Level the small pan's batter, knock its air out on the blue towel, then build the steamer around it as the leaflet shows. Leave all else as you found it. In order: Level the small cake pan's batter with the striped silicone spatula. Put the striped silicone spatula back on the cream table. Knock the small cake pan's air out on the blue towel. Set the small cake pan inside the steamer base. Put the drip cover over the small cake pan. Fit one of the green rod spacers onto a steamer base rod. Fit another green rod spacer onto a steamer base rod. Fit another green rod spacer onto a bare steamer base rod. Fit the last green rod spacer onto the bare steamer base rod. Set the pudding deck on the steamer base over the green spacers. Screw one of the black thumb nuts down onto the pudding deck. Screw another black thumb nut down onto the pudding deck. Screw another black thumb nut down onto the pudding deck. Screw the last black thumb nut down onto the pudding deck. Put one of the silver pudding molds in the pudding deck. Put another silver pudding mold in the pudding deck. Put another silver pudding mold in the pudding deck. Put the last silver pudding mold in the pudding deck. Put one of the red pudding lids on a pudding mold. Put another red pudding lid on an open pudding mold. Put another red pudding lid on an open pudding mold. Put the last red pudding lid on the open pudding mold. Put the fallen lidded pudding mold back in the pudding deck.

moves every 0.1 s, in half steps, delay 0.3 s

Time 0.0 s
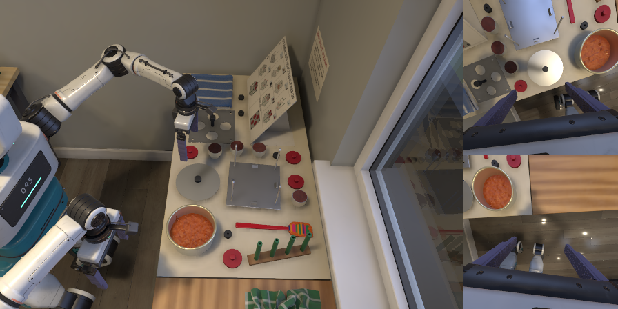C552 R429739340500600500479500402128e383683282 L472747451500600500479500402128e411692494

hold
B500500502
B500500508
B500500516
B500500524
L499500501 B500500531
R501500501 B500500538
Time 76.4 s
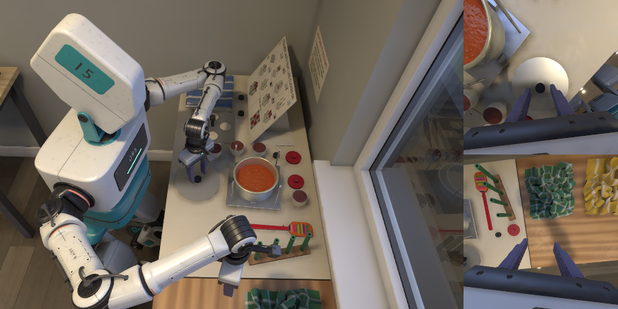C552 R509739329500600500475500403068e441689302 L479784442500600500429500429050e492721516

L500530500
L500518500
hold
hold
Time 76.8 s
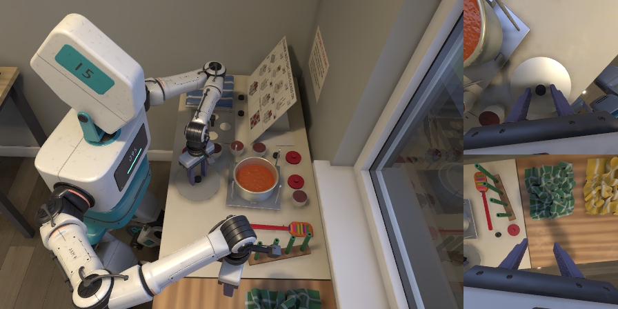C552 R509739329500600500475500403068e441689302 L479789443500600500429500429050e492722517

L500500500501500499460
L500500500501500499460
L500500500500500500460
hold
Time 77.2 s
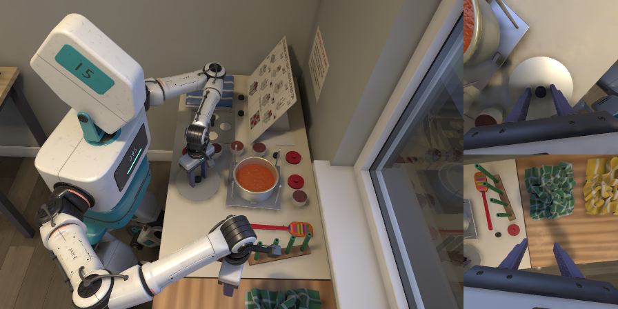C552 R509739329500600500475500403068e441689302 L479792443500600500429500429050e491724517

L500500500500498500460
L500500500500500500473
hold
hold
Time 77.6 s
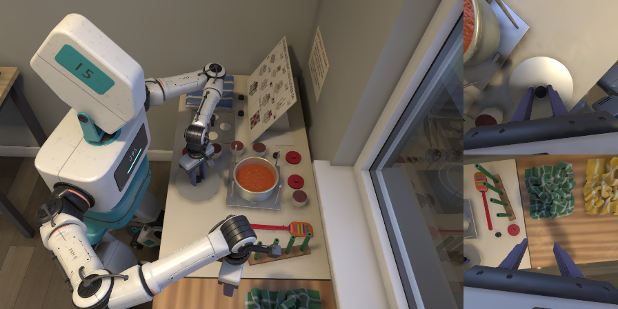C552 R509739329500600500475500403068e441689302 L479792443500600500429500429027e492724517

hold
hold
hold
R523506516498500493466 L500474500
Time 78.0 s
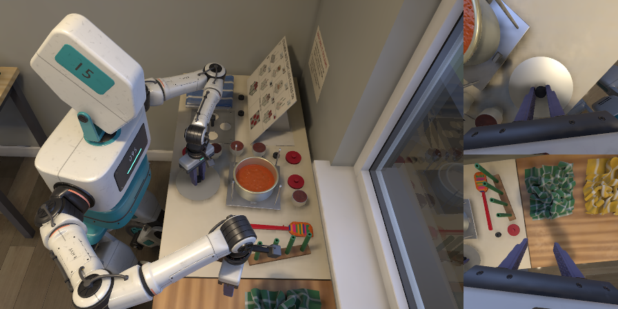C552 R509739329500600500475500403068e441689302 L479792443500600500429500429027e492724517

R550512534496500486500 L500444500
R576520553495500482500 L500420500
R595524564493500475500 L500404500
R606526571491500471500 L500396500
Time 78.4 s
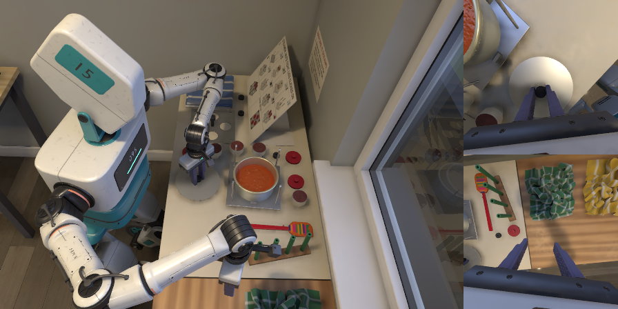C552 R511739330502600500475500403068e442689303 L479790443500600500429500429027e492723517

R610524572493500469500 L503398500500498500500
R612526573493500469500 L518404498500494500500
R610526575493500469500 L538412497500490500500e497452495
R610524575493500469500 L565434497500482500500e494458497
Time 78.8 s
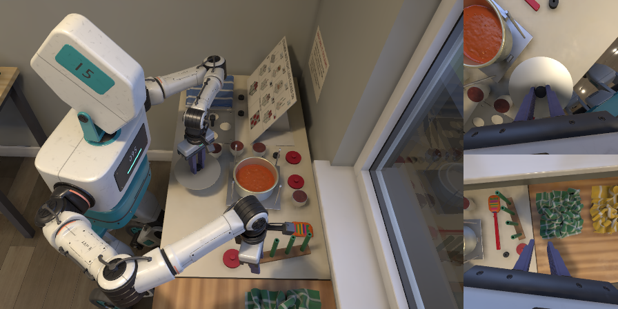C552 R527743342516599496475500403034e452690312 L479773443500600500429500429027e492713516

R610522572493500469500 L588460495500476500500e494468500
R604522570491500471500 L600486493500472500500e501486493
R594522563493500472500 L603502493499472499500e508502485
R565528542496500480500 L605508494500472497500e510504482
